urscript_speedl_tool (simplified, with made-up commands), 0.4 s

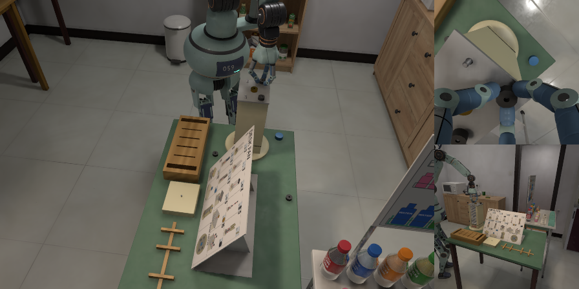R 189 728 1054, 0 100 -1, 100 0 10, 18, tips 0 -17 145, 15 7 146, -15 10 146. Base. Camera 1041, 2 72 70, 100 -3 0

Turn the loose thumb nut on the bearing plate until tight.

speedl(in_tool([0.001, 0.002, 0.000, 0.00, 0.00, 2.06]), a=5)
rq_move(249)
set_thumb([0.000, 0.000, 0.000])
set_index([-0.003, 0.001, -0.002])
set_middle([0.000, 0.000, 0.000])
set_base([0.000, 0.000, 0.000])
